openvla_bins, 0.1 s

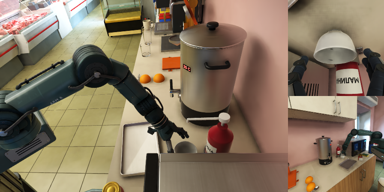R 139 194 689, 60 74 31, 41 -61 67, 99, tips 0 -58 122, 10 55 123, -10 55 123. Camera 672, -13 -77 -63

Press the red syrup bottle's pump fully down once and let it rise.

119 113 120 128 128 128 236 128 128 128 128 128 128 128 128 128
